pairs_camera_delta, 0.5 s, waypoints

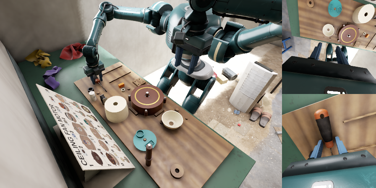R -275 -84 984, -1 68 74, 79 -44 42, 42. L 146 -93 528, 0 70 71, -64 -55 54, 46. Base. Camera 1485, -1 -71 -71

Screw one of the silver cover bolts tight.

R: position x=+0 y=+0 z=-1 rotation rx=-0.8 ry=-0.3 rz=+0.2 grip=-28 | L: position x=+0 y=-1 z=+0 | base forward=+0 left=+0 turn_left=+0.0
